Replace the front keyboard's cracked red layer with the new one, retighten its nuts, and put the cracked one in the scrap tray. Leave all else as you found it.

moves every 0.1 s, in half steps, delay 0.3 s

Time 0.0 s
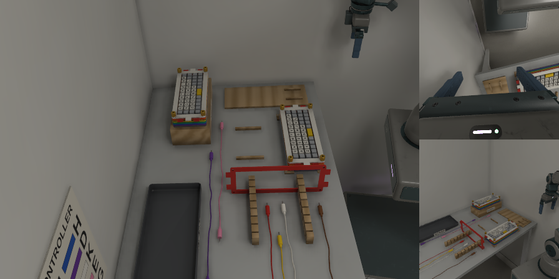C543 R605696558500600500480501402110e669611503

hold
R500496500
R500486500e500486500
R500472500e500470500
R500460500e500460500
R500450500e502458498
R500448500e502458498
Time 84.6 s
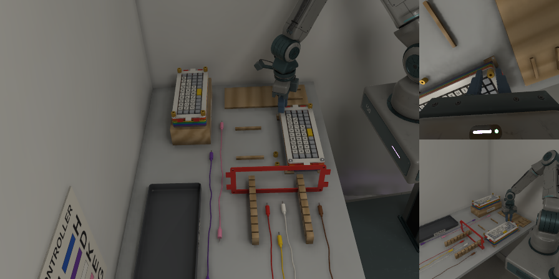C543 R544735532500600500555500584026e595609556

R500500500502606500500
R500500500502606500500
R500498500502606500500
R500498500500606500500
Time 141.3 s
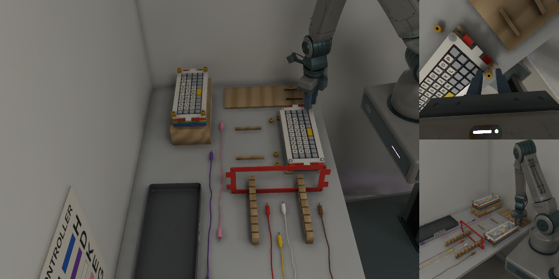C543 R567735532500600500562500578026e584594505

R500500498500448500500
R500500500500414500500
R500500500500396500500
R502500500498394498500
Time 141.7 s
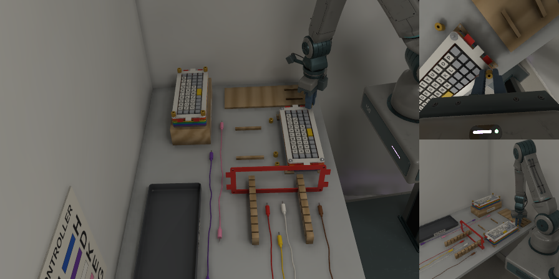C543 R567735532500600500558500582014e584594506

R502500500498394498500e515496533
R500500500500394498500
R500498502500394500500
R500498502498396500500
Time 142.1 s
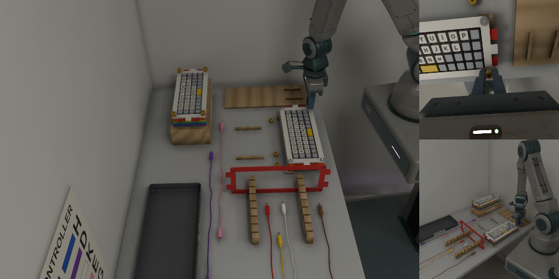C543 R567735532500600500491500600014e587592511

R500498502500396500500
R500498502500394500500
R500498502500394498500
R500498502500396498500
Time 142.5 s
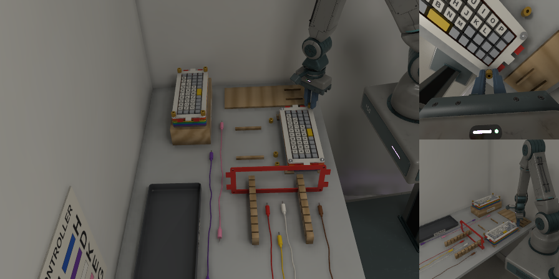C543 R567735532500600500423500564014e590592517

R498498502500396500500
R498498502500394500500
R498498502500394500500
R498498502500396500500e515502533
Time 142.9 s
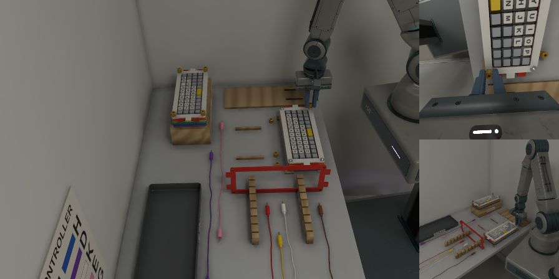C543 R568734532500600500402500481014e592592523

R498498502500396500500
R498498502498394500500
R498498502500394500500
R498498502500394500500
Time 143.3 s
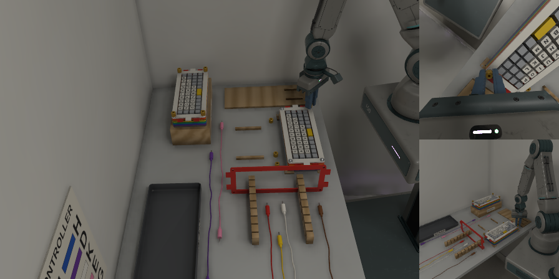C543 R568734532500600500444500417014e595592529

R498498500500396500500
R498498500500396500500
R498498500498394500500
R498498500498394500500
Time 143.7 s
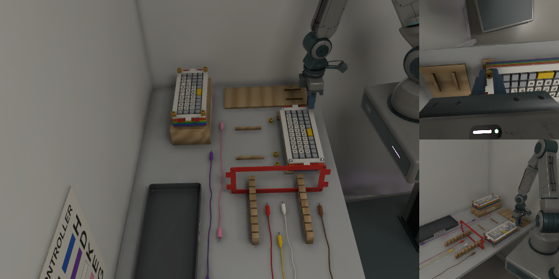C543 R568734532500600500510500400014e598593534

R498498500498394500500
R498498498498394500500e524516542
R498498498498394500500
R498500498498394500500
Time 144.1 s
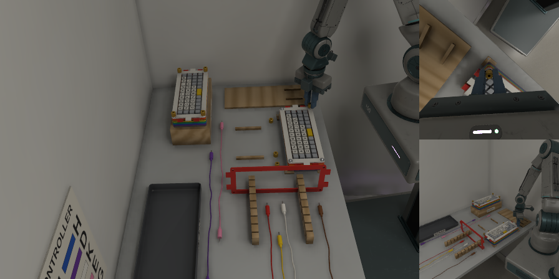C543 R567734532500600500583500444014e602595543

R498498498498394500500
R500498498498396500500e522520542
R500500498498396502500
R500502498498394502500
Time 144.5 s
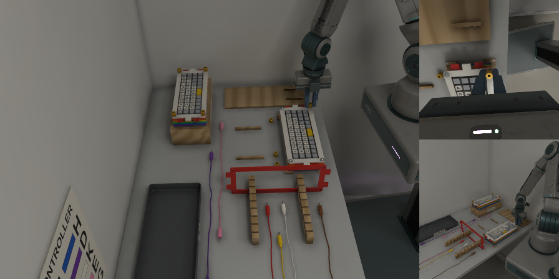C543 R567734533500600500598500520014e606599551

R500500498498394500500
R500500500498402500500e518522531
R500500500498438500500
R500500500500476500500
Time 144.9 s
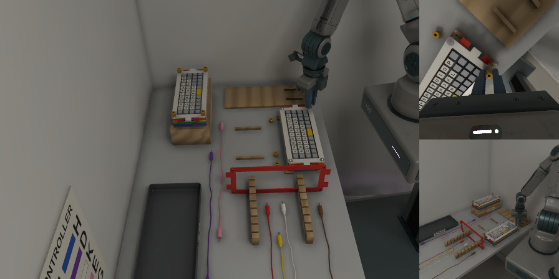C543 R567734533500600500564500577014e610602557

hold
hold
R500498500
R500496500
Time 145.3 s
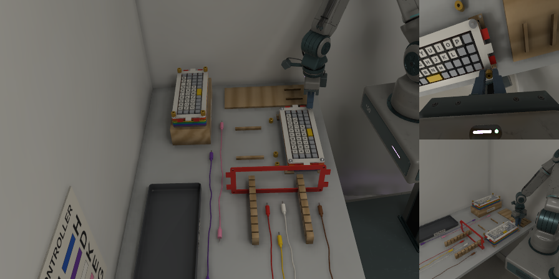C543 R567734533500600500521500598014e612605561

hold
hold
hold
R498484498500520500500
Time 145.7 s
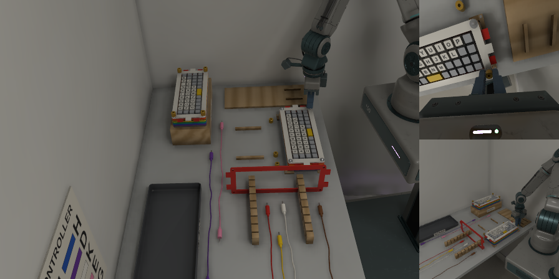C543 R567733533500600500521500598014e612605561

R494472497500542500500
R479478489500566500500e492480474
R462492482500586500500e464490470
R451500478502598498500e449492464
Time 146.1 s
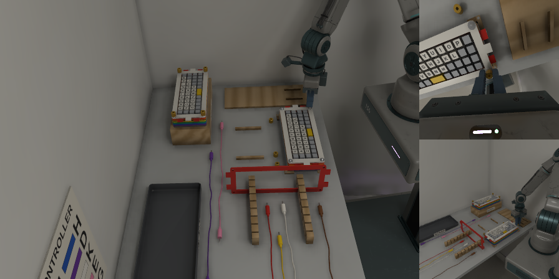C543 R567731532500600500531500595014e613604560

R449500476502604498500e445494459
R449498474502606500500e448494456
R447498476502606502500e452494454
R447500476502606500500
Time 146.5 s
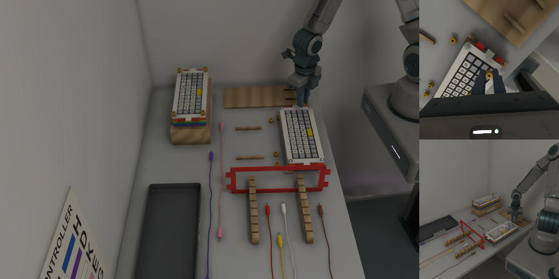C543 R557729528501600500587500549014e604600551

R449500476500606500500
R449500474500606500500
R449500474502606500500
R451506476502606500500
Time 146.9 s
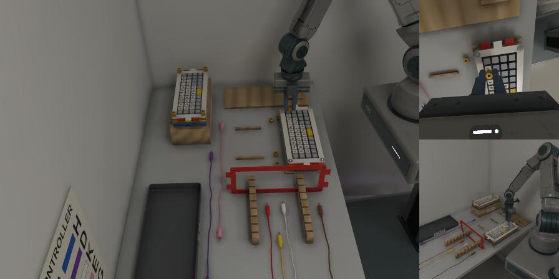C543 R546729522500600500596500473014e594599541

R457518479502606500500
R474544488500600500500e447524464
R487566494500586502500e444534471
R496564499502562502500e451534474
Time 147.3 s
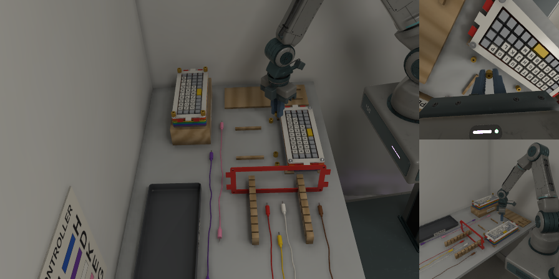C543 R537730517500600500557500418014e587599533

R500546500502540500500e465526480
R502528500500520500500e477516489
R500518502e486512496
R500510500e494508499
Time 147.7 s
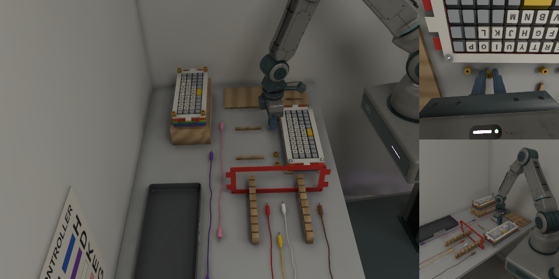C543 R534743516500600500505500400014e575606526

hold
hold
hold
R500504500500500500512
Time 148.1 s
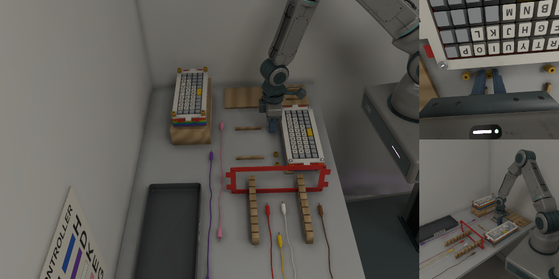C543 R534746516500600500499500400014e572608525

hold
R500502500
hold
hold
hold
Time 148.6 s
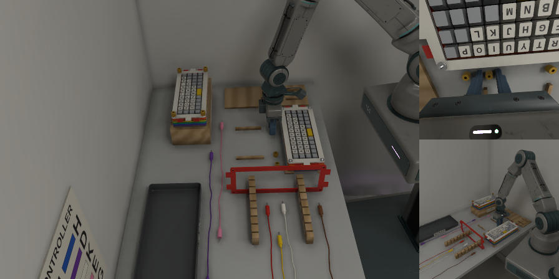C543 R534746516500600500498500400026e572609524

R500480500500500500496
R500458500
R502432500500504500500
R507420505500512500500
R521434521500546500500
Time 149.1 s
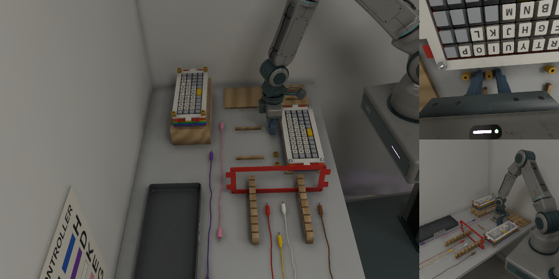C543 R534743516500600500499500400022e575606525

R537462536500580500500
R548484544500598500500
R550494546500602500500
R549498548500604500500e521486497
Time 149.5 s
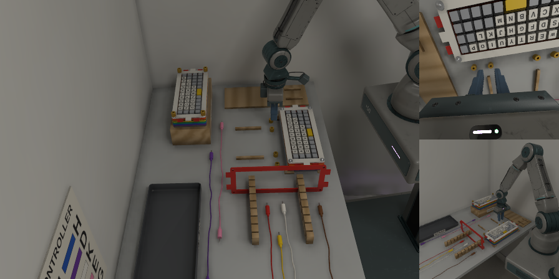C543 R536730518500600500483500401022e584598524

R547500548500602500500e518488499
R546500543500598500500e514490498
R541500539500588500500
R528512527500560500500
